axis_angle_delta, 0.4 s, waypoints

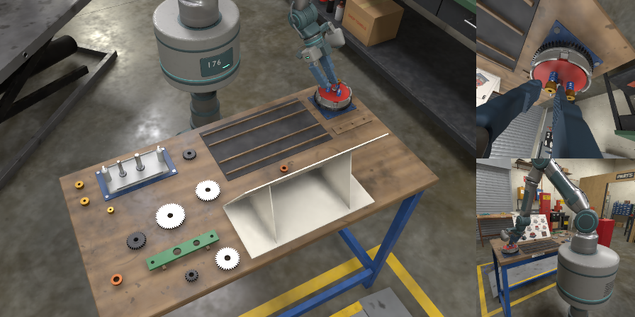R 542 255 97, 59 18 -78, -29 96 1, 25. Base. Camera 1384 -624 1084, -55 32 -77, 52 86 -1

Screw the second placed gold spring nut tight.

position: -0.5 -0.1 -0.5; rotation: -0.33 0.71 0.62 23.6
base: 0.0 0.0 0.0
